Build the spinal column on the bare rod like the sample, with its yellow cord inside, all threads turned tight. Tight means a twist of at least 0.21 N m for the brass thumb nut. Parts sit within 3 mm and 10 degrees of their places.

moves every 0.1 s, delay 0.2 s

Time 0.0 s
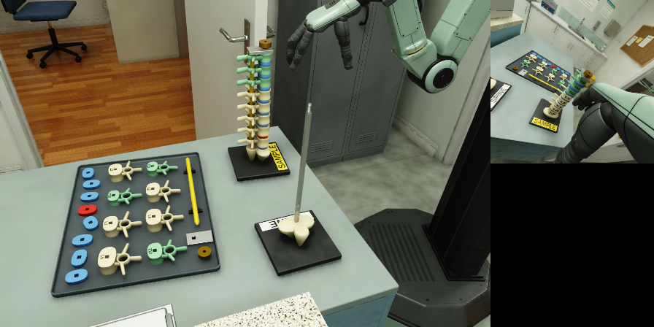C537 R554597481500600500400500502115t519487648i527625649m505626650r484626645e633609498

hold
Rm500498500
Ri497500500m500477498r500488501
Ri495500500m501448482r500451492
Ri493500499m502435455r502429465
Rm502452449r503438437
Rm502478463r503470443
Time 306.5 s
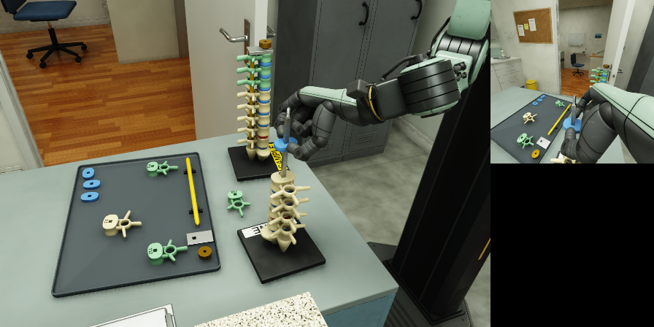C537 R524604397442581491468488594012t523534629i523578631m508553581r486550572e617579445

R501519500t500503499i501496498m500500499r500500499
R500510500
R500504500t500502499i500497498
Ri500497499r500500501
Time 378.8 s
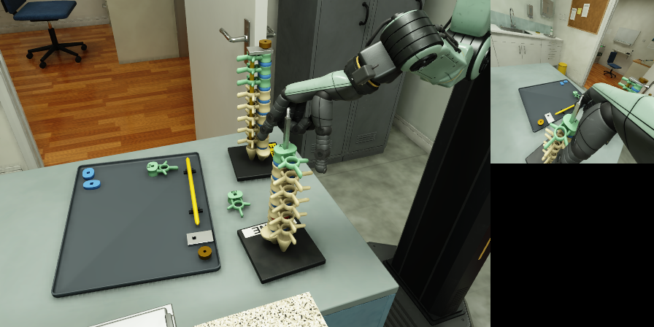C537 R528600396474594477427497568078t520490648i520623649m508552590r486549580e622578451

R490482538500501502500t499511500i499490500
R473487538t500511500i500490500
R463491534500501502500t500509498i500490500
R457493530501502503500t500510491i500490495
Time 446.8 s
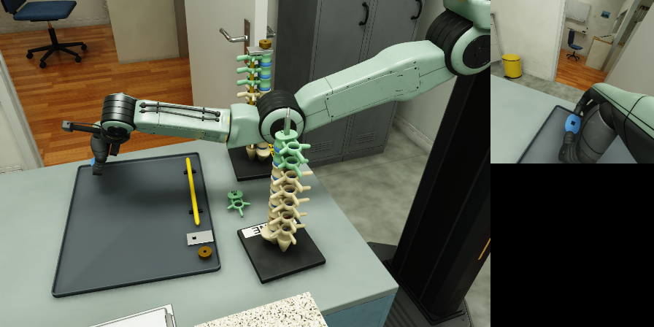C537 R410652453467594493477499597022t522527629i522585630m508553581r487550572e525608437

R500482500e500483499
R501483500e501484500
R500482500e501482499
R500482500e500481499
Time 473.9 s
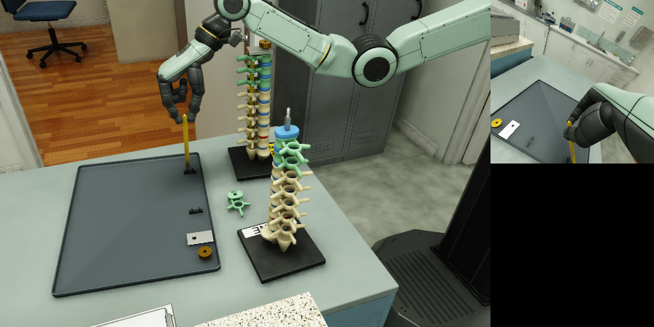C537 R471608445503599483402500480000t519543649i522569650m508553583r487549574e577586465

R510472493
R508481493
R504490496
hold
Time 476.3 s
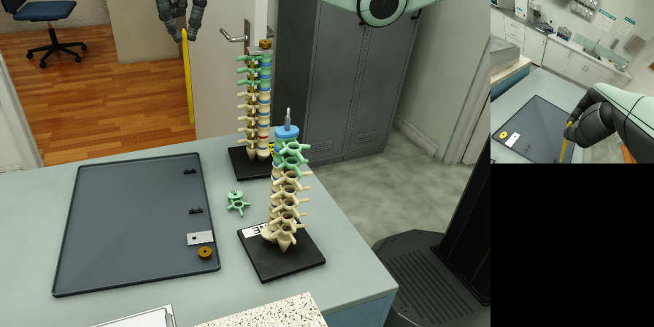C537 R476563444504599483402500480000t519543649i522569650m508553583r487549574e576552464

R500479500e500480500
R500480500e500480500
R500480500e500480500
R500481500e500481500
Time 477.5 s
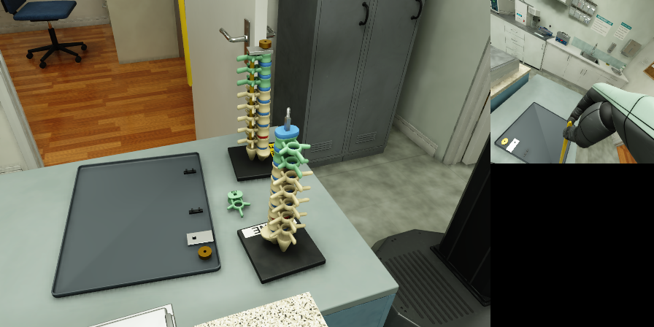C537 R475539444504599483402500480000t520543649i522569650m508553583r487549574e576528464

R500481500e500480500
R500482500e501481500
R500486500t500504499i501496499e501485500
R500492500e501490500
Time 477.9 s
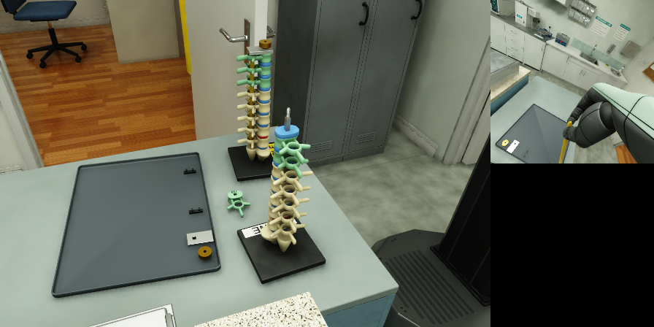C537 R475530444504599483402500480000t520543649i522569650m508553583r487549574e576518464

R500496500
hold
hold
hold
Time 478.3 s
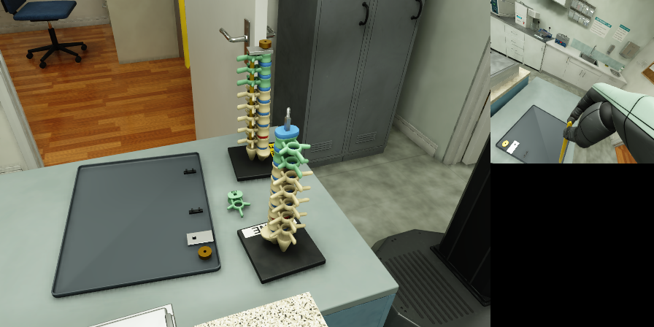C537 R475528444504599483402500480000t520543649i522569650m508553583r487549574e576516464

hold
R506498494498499500500
R512497488497499500500
R517496483497499499500
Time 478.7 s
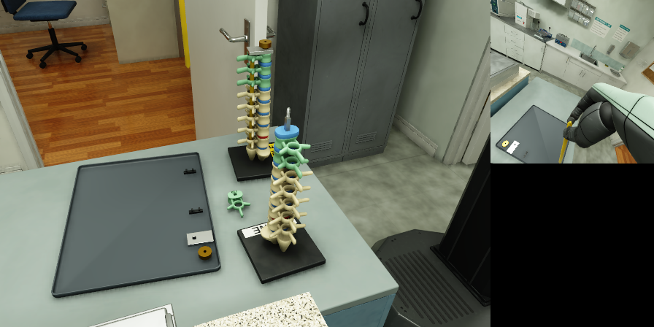C537 R476528443504598483402500480000t520543649i522569650m508553583r487549574e576516464

R520495478497498499500
R523494473496498499500
R526494468495498498500
R527492463494498498500
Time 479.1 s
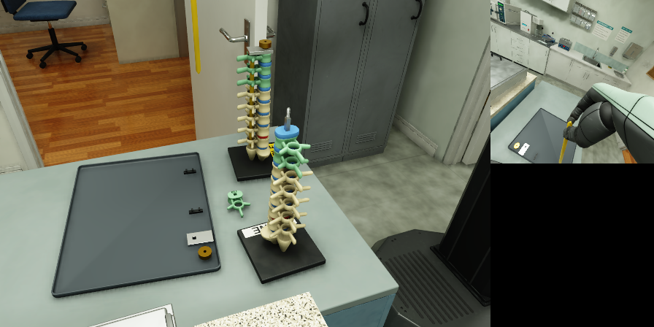C537 R485525433505597477403499477000t520543649i522569650m508553583r487549574e579523461

R528492460494498498500
R528492457495498498500
R527492456495497498500
R526492456495497497500
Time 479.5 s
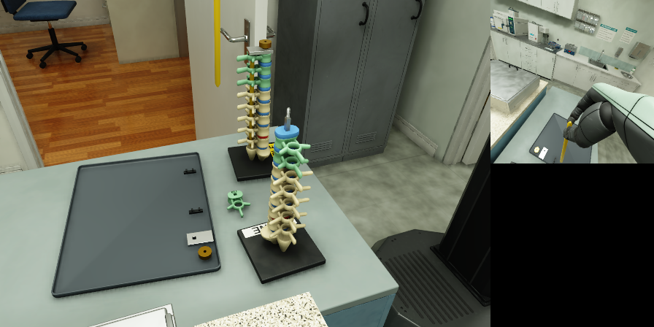C537 R496522418507595470403499475000t520543649i522569650m508553583r487549574e582527455

R526493457494497497500
R526492459494496498500
R527493463495496498500
R529494470495496498500
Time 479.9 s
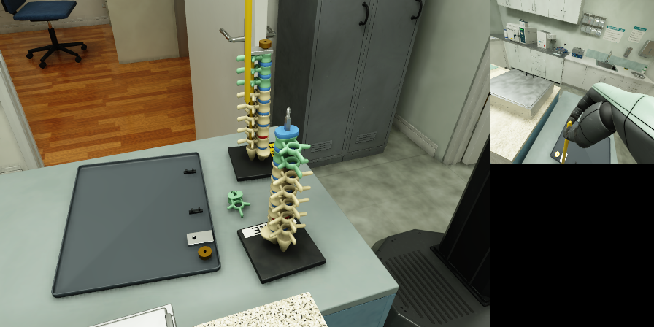C537 R508519398511592463404500471000t520543649i522569650m508553583r487549574e586531446

R530496480495496498500
R527497493496497498500
R523499504497498498500
R517500509498498499500
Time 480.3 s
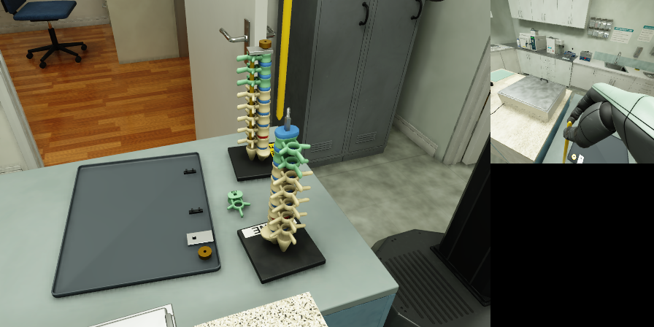C537 R521516386515589457406500466000t520543649i522569650m508553583r487549574e590534440

R511500508
R505500504499499499500
R501500501
hold
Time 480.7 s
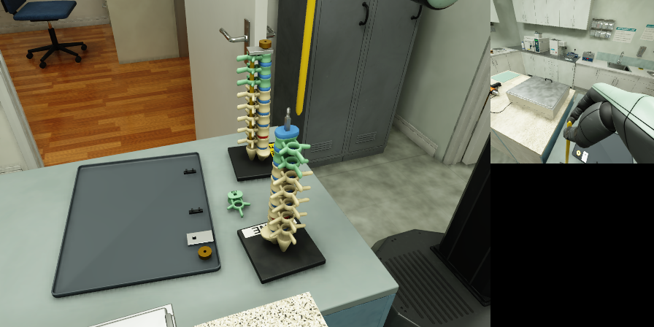C537 R528516388517588455407500464000t520543649i522569650m508553583r487549574e592539442

hold
hold
hold
hold
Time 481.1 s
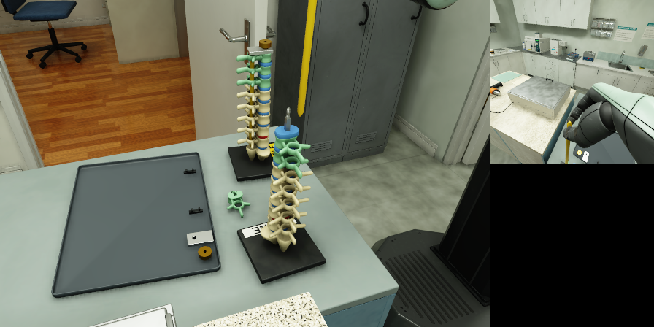C537 R528516388518587455407500464000t520543649i522569650m508553583r487549574e592539443

R500499501
hold
hold
hold
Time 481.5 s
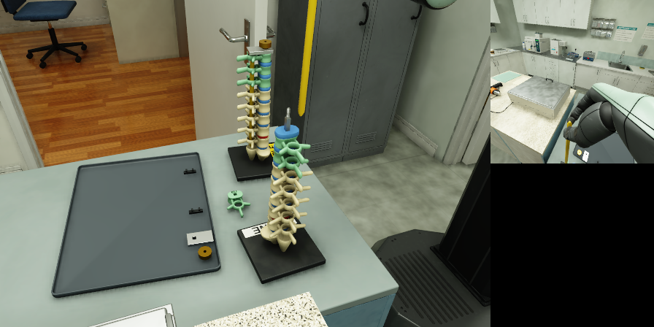C537 R528516389518587455407500464000t520543649i522569650m508553583r487549574e592539443

R500506501
R499512502499500500500
R499515503
R499516503499500500500
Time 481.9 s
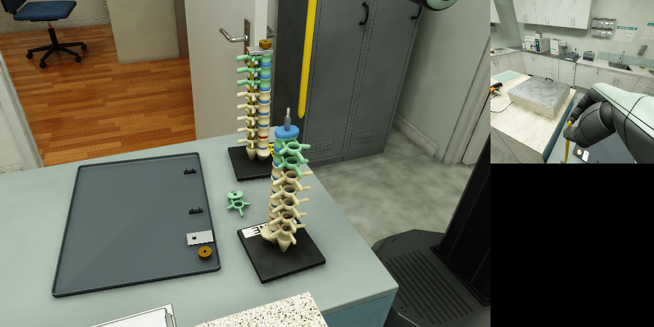C537 R528518389518587455407500464000t520543649i522569650m508553583r487549574e593539443

R499516503498500500500
R499515503
R499512503499501500500
R499509502
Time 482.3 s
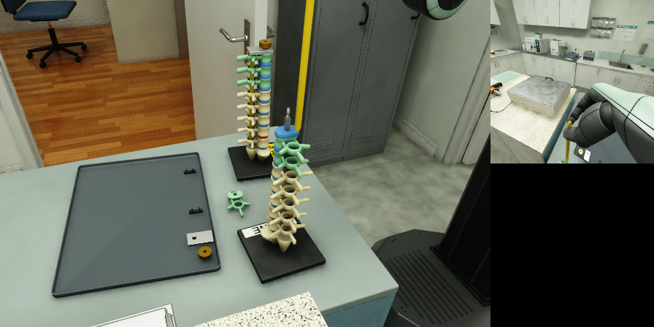C537 R527526391518586453407499464000t520543649i522569650m508553583r487549574e597545446

hold
hold
R500500500
hold
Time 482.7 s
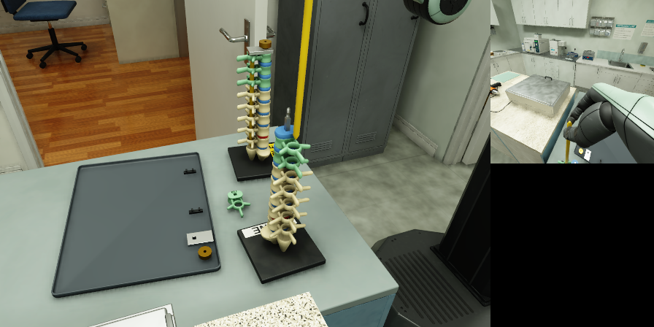C537 R527528391518586452407499464000t520543649i522569650m508553583r487549574e598547447

hold
hold
R500501501
R500502501500500501500
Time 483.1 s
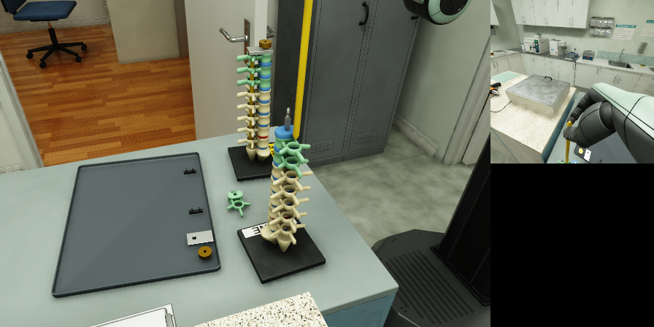C537 R527528391518586452407499464000t520543649i522569650m508553583r487549574e598547447

R500505501
R500508500
R500510500
R500511500
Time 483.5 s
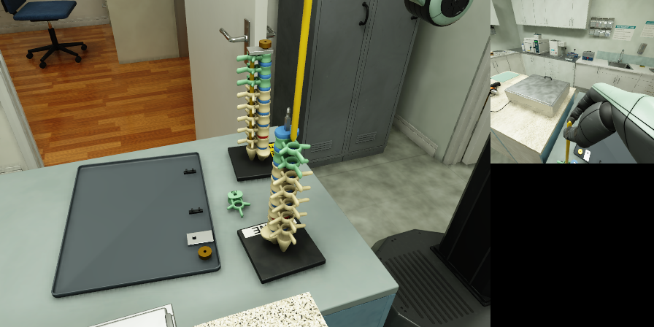C537 R527530391517586452407498464000t520543649i522569650m508553583r487549574e599548447

R500515500
R500520500
R501522500
R501522499502500501500
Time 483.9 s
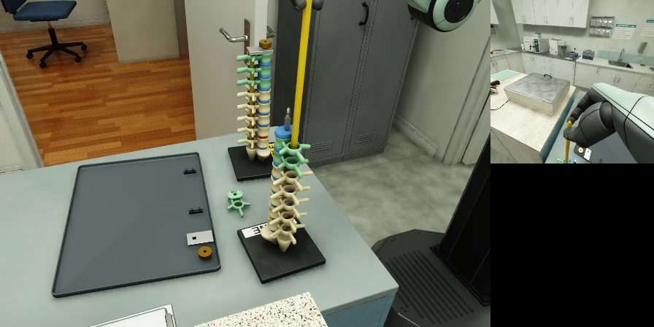C537 R527536391517586452407499464000t520543649i522569650m508553583r487549574e602550448

R501521498507500503500
R501521497511500504500
R502521496513500505500
R502522497514500506500
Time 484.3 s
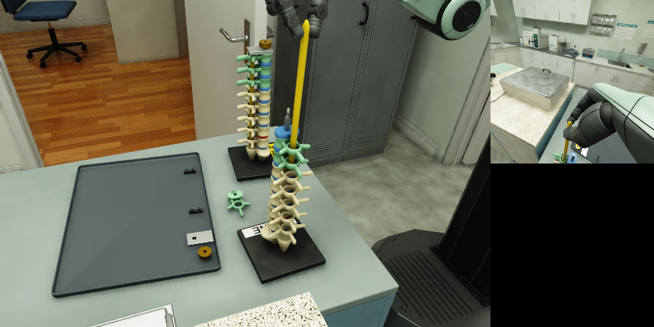C537 R527546391514590458407498464000t520543649i522569650m508553583r487549574e607555448

R502523497515500506500
R501523497514501506500
R501522496514501506500
R502523496514500505500
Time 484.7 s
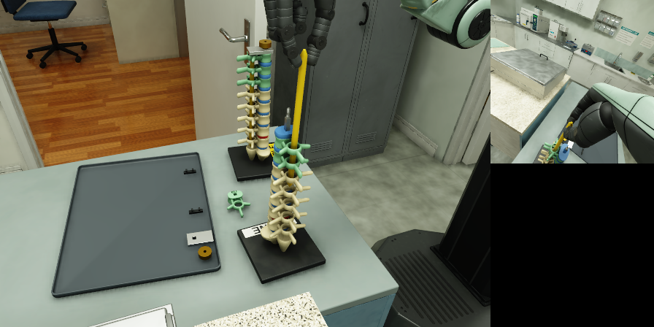C537 R527558390505598481407498464000t520543649i522569650m508553583r487549574e613558441

R502523496514500505500
R501523496514500506500
R502524497514500506500
R502525497513500506500
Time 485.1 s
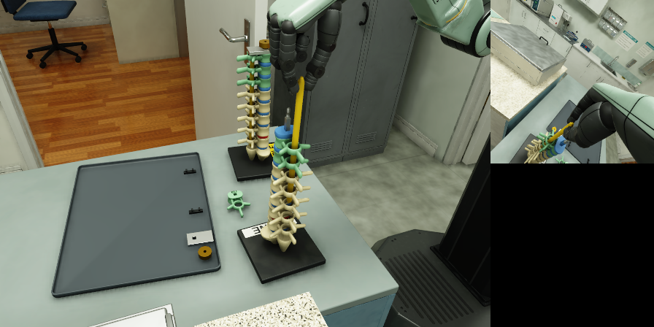C537 R528567390498600500407498464000t520543649i522569650m508553583r487549574e617560438

R501530497509501504500
R501534499505501502500
R500529500502500501500
R500522500
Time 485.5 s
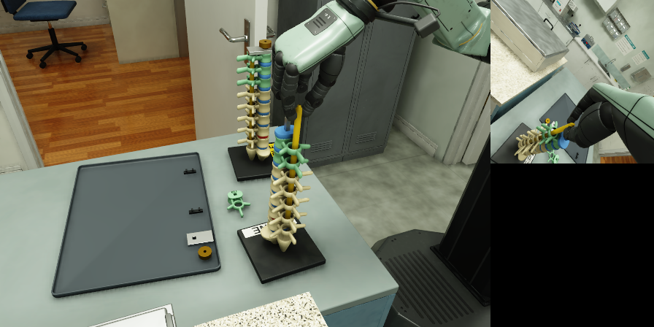C537 R528580389492598517407498464000t520543649i522569650m508553583r487549574e623562435

R500514500
R500510500
R500505500
hold
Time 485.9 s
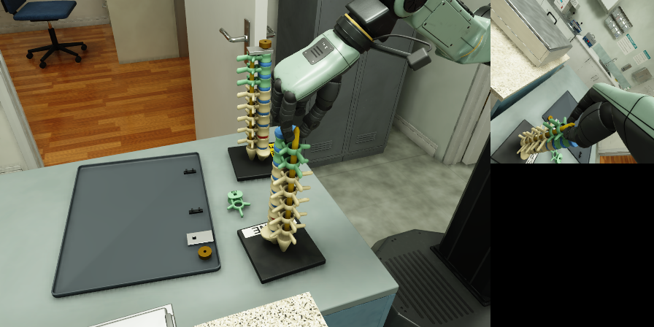C537 R528589389491598518407498464000t520543649i522569650m508553583r487549574e627565437

hold
Rt501503499i500497499
Rt500501500i500499500
Rt500499500i500501500
hold
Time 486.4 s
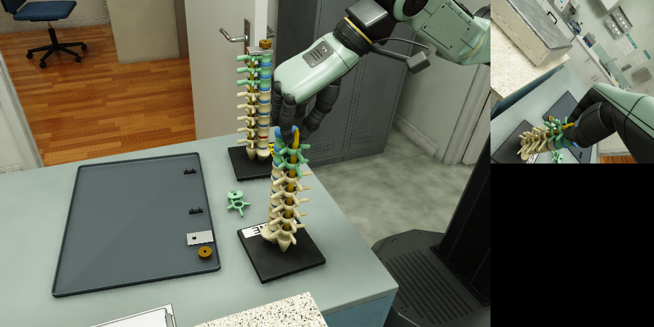C537 R528590389491598517407498464000t520543649i522569650m508553583r487549574e627565437

Rt500499500i500501500
Rt500499500i500501500
Rt500497500i499503500
Rt500496500i499505500m500500502r500500502
Ri499504500m500499504r500499504
Rm500499504r500499505
Rm500499504
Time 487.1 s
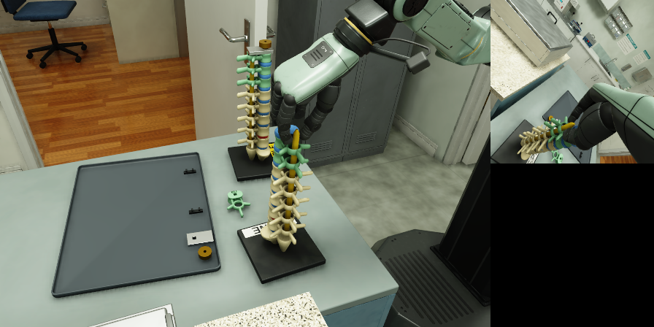C537 R528590389491598517407498464006t519538649i521574650m508552585r487549575e627565437

Rm500500503r500500502
R500499500m500501502r500500501
R500493500r500500501
R501486499m500501501
R501481499
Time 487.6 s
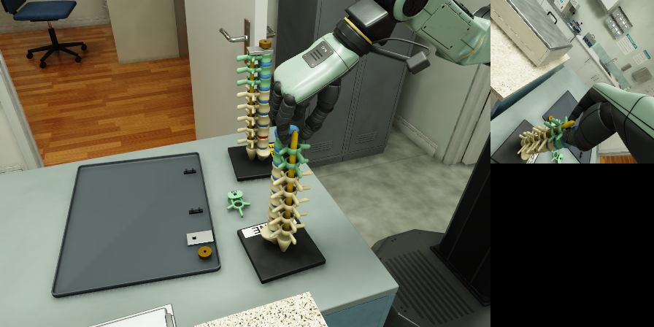C537 R528590389491598517407498464007t519537649i521575650m508552589r487548579e627565437

R500480499
R500482499
R501487499
R500494500
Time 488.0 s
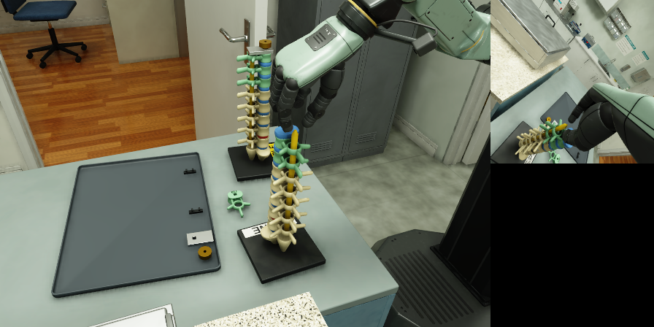C537 R528582389491598517407498464007t519537649i521575650m508553590r487548580e625563436

R500498500
hold
hold
R500487501
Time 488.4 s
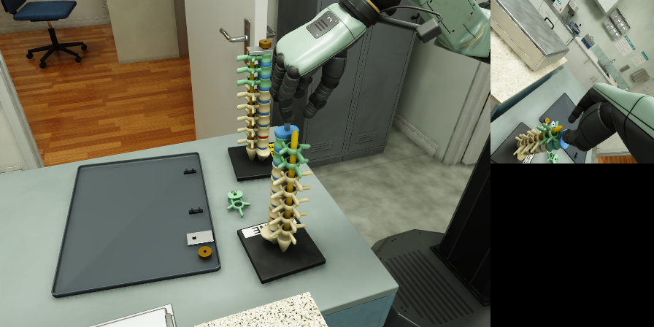C537 R528579389491598517407498464007t519537649i521575650m508553590r487548580e624563435

R498477504499501499500t500496500i499504500
R491480520498503499500t500493500i499507500
R485491537497506498500t500490500i499510500
R481507544496507498500t500489500i499511500
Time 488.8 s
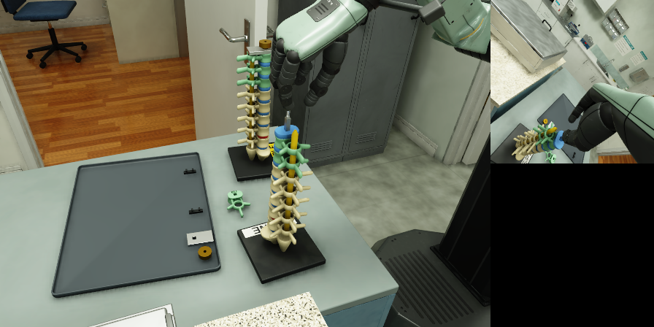C537 R527572392492598516406498466012t519534649i520578650m508553590r487548580e621561435

R480522544495507498500
R482533539496506499500
R483538533496506499500
R484542528496506499500
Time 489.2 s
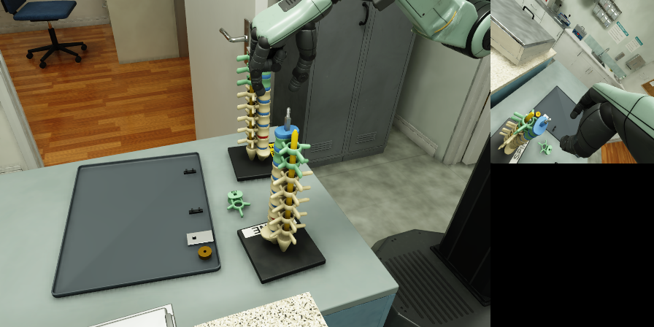C537 R519578409496599511403499475027t519524649i520588650m508553590r487548580e619562442

R484544525496505500500
R484546523496505500500
R484548522496505500500
R484547520496505500500
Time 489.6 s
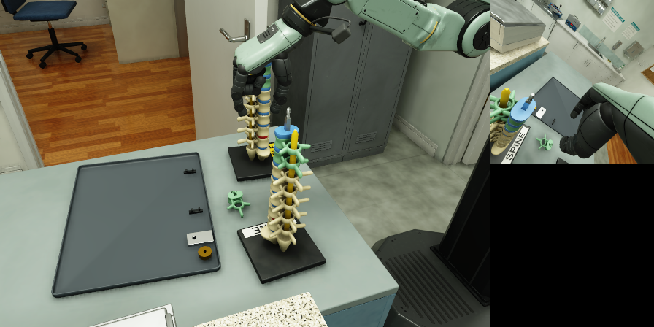C537 R512596421499600505401500483028t519523649i520589650m508553590r487548580e620565450

R484547520497505500500
R484545520497505501500
R484541519496505501500
R487530516497504501500
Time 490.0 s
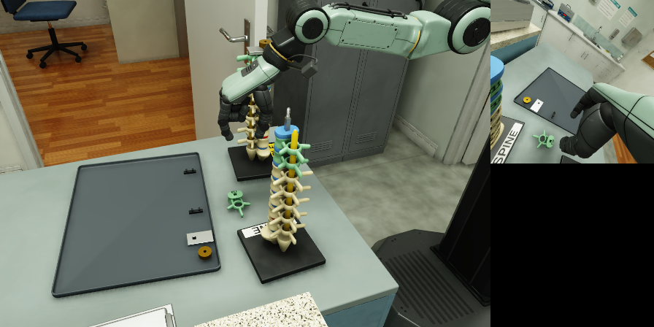C537 R504620432501600498400501492028t519523649i520589650m508553590r487548580e618564455

R491520511498503501500
R496510505
hold
hold
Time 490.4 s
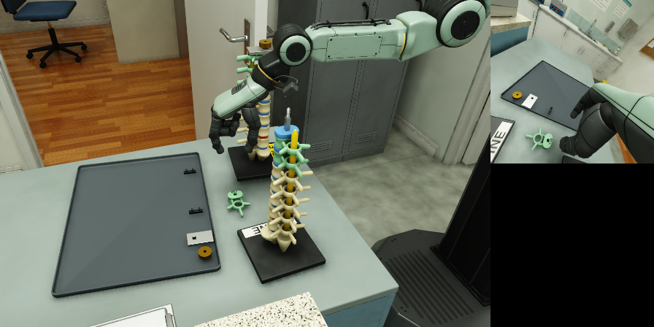C537 R500630437500600494400500497028t519523649i520589650m508553590r487548580e614562457

hold
hold
hold
R500500499
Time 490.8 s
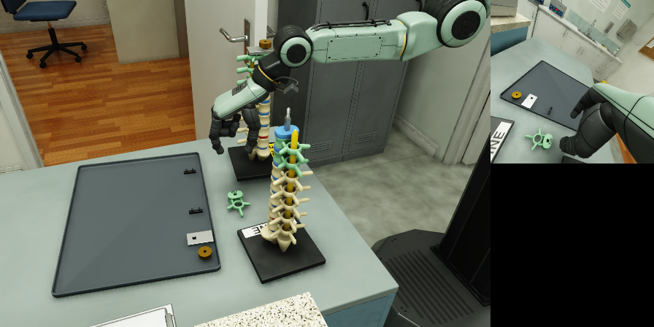C537 R500630437500600495400500497028t519523649i520589650m508553590r487548580e614562457

R500500499
hold
hold
R500502500
R500508500e499507500
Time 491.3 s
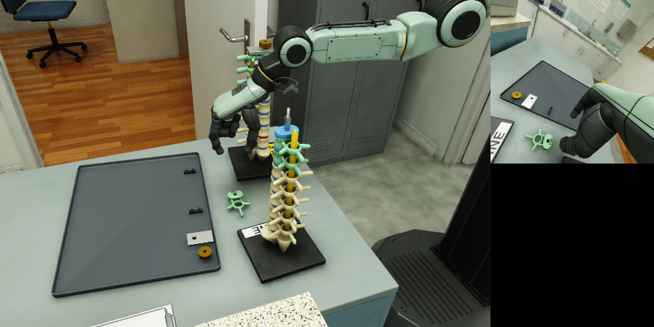C537 R500630437500600495400500497028t519523649i520589650m508553590r487548580e614562457

R500516500e499515500
R500523500e499519500
R499523500e499519500
R499521500e499519500
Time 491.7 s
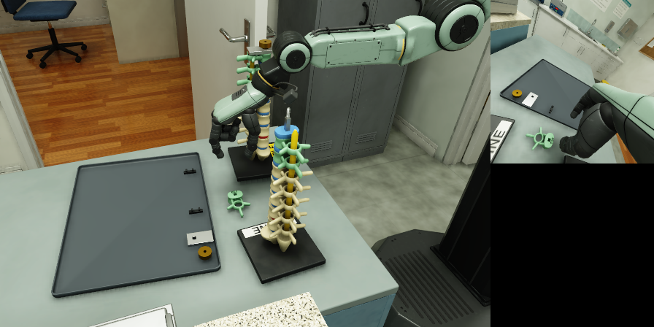C537 R500635437500600495400500497028t519523649i520589650m508553590r487548580e614567457

R500519500e500519500
R501519500e500519500
R501518500e500519500
R500515500e501520500
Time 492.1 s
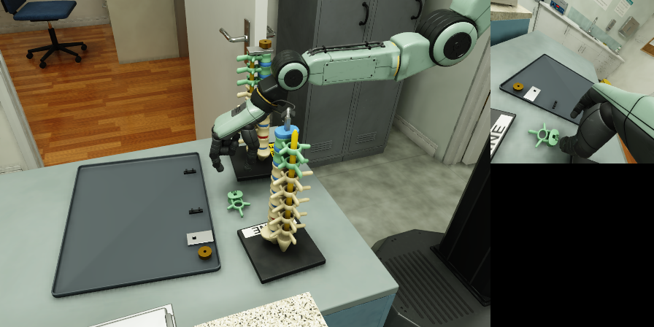C537 R499644437500600495400500497028t519523649i520589650m508553590r487548580e614573457

R500507500e501516500
hold
hold
hold
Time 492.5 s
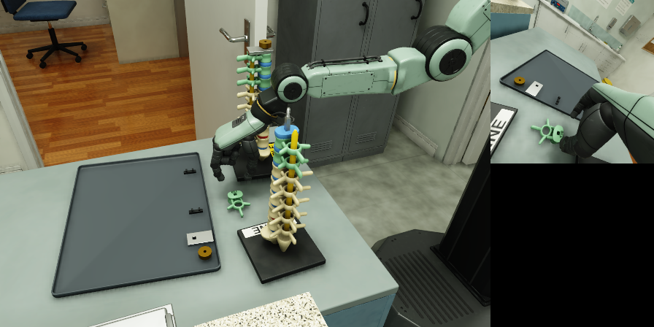C537 R500650437500600495400500497028t519523649i520589650m508553590r487548580e614582457

hold
R500509498
R501517496500499500500
R501521497500498500500
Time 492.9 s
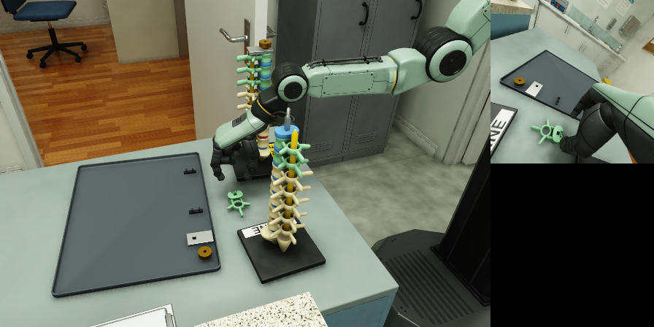C537 R500650437500600495400500497028t519523649i520589650m508553590r487548580e614581457

R501522498
R500520500
R500517500
R500513500
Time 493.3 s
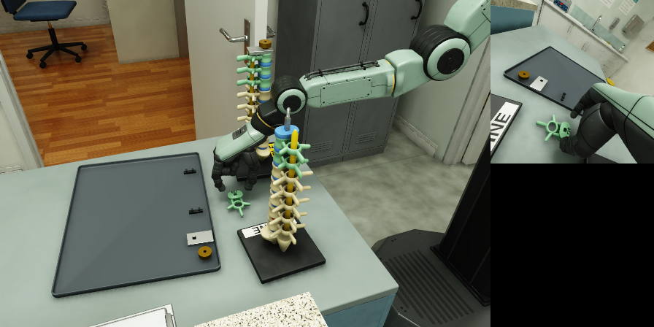C537 R500660435500600495400500495028t519523649i520589650m508553590r487548580e611579456

R501509500
R500504500
hold
hold
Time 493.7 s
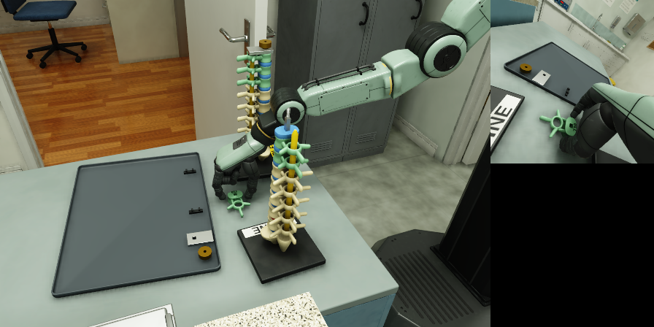C537 R500665435500600495400500495028t519523649i520589650m508553590r487548580e610578456

hold
Rt500506500i500495500
Rt500508500i500493500
hold
Rt500506500i501493500
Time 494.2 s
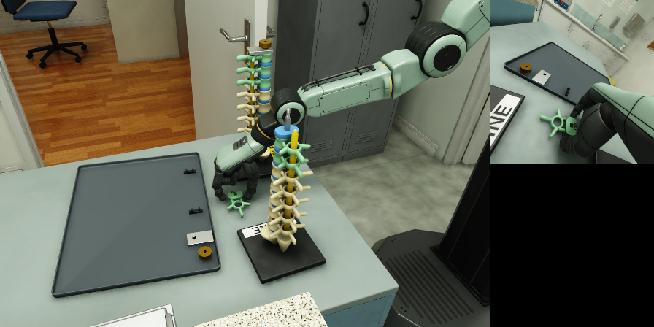C537 R500665435500600495400500495025t519526649i520587651m508553590r487548580e610578456

Rt501504499i501494499
Rt501510497i502488497m500500497r500500497
Rt501516495i502484495m500499496r500500496
Rt501517496i502484496
R500496500t501517496m500500496r500500497
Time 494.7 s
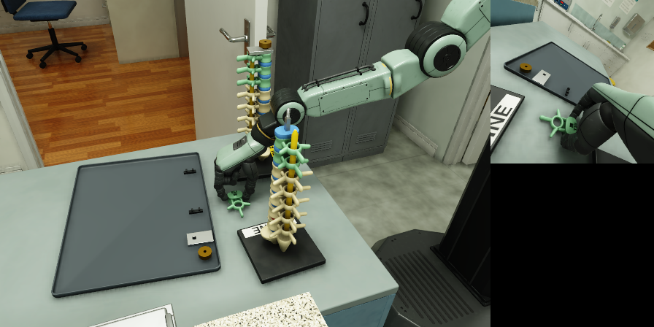C537 R500665435500600495400500495019t520529649i520582651m508553589r487548579e610578456

R500488500m500500496r500500497
R500479500m500500496r500500497
R500471499m500500496r500501497
R501463497500499500500m500500496r500501497
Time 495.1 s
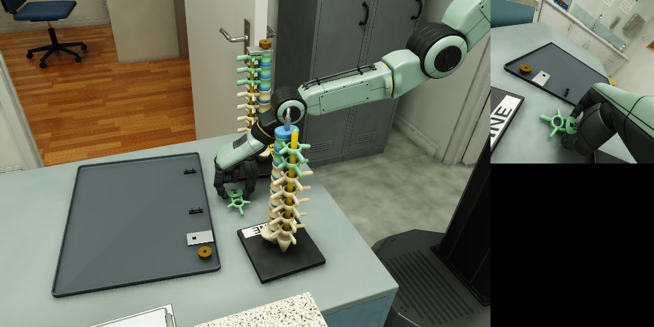C537 R500663435500600495400500495018t519530649i520582650m508552584r487549574e611579456

R502455493
R504452491500498499500m500500497r500501497
R504450489500498499500
R504451488500498499500m500501498r500501498
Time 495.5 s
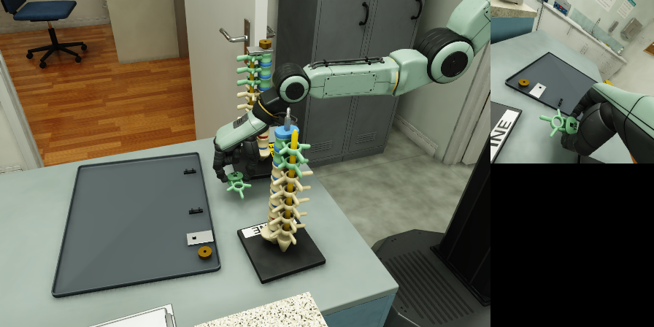C537 R500647434499600495400499494018t519530648i520582650m508552579r487549571e615582456

R504452488500498499500r500501498
R504451488500498499500
R503451488
R504450488500499499500
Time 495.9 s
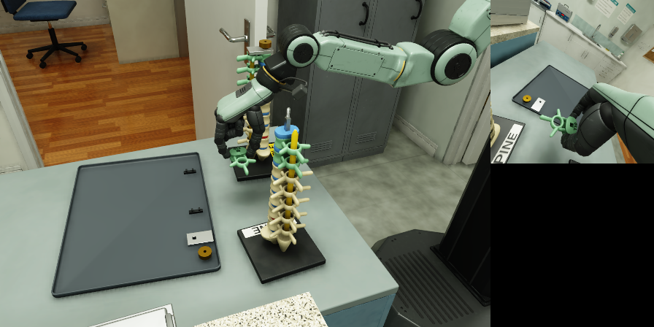C537 R503625429500600495400500491018t519530648i520582650m508553577r487551568e616582455

R505451487
R505451486500499500500
R507452485
R509453484500499499500
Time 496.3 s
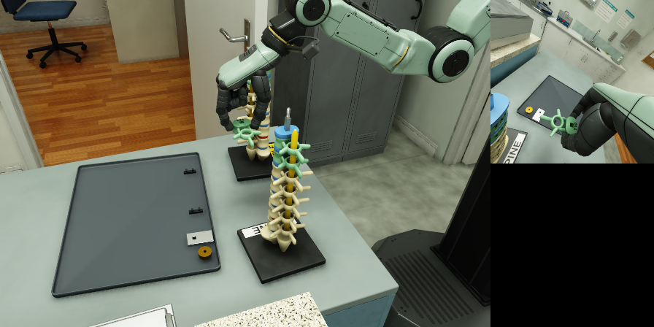C537 R505600423500600495401500490018t519530648i520582650m508553577r487551567e610578451

R512454483
R516459480
R522469476500499499500
R524482478
